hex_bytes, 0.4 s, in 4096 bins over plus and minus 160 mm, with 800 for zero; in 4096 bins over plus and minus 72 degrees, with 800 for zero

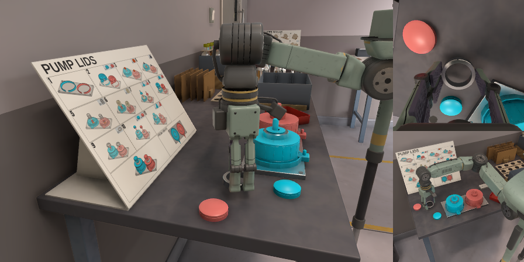R 74 276 490, 0 100 0, -10 0 100, 56. Base. Camera 315, -1 35 94, 100 2 0

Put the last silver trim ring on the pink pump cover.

644A8050E7F5805881997800800800
